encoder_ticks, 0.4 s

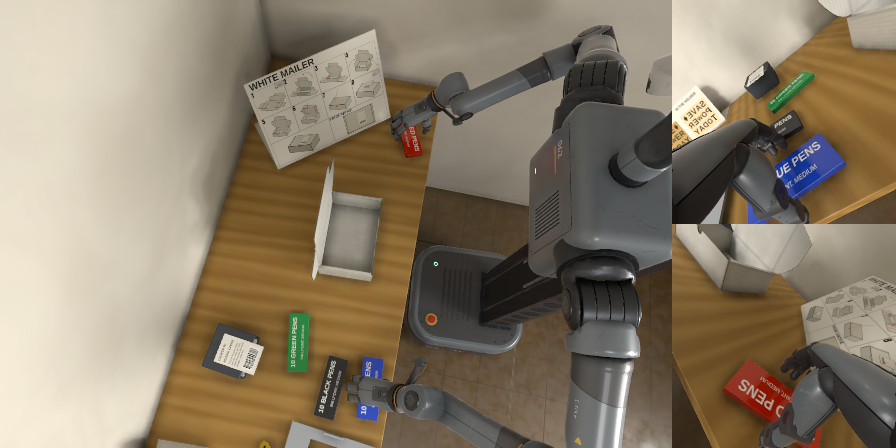R joints -30 58 -17 111 38 -25 7, 367 -381 32, 0 0 -100, 95 31 0, 79, tips 17 -1 124, 28 94 124, 6 94 125, -17 95 121. L joints -13 77 -45 101 -13 -18 91, 397 409 30, 0 0 -100, -100 -1 0, 80, tips 17 2 124, 28 -94 125, 6 -95 124, -17 -95 121. Torso joints 803. Base. Camera 486 406 1309, 6 -33 -94, -99 -15 -1
1706,2710,1855,3315,2479,1767,2124,79,17,-1,124,28,94,124,6,94,125,-17,95,121,1904,2921,1538,3194,1898,1846,3084,80,17,2,124,28,-94,125,6,-95,124,-17,-95,121,803,0,0,2048

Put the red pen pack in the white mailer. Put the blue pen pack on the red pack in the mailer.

1718,2696,1840,3291,2475,1778,2115,79,17,-1,124,28,95,125,6,94,125,-17,95,121,1905,2890,1538,3166,1885,1853,3076,80,17,1,124,28,-94,125,6,-95,124,-17,-95,121,803,0,0,2048
